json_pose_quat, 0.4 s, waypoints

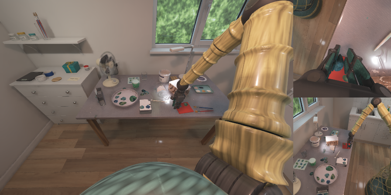R 577 -525 837, 1 1 -100, 97 -25 1, 23. Base. Head -24 42. Camera 126 -35 1489, 68 -30 -67, -41 -91 0
{"arm": {"position": [0.577, -0.525, 0.837], "rotation": [0.000, 0.791, 0.611, 0.008], "gripper": 0.023}, "base": [0.000, 0.000, 0.000], "head": [-0.418, 0.732]}

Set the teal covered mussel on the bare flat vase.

{"arm": {"position": [0.644, -0.452, 0.857], "rotation": [-0.001, 0.932, 0.363, 0.004], "gripper": 0.019}}
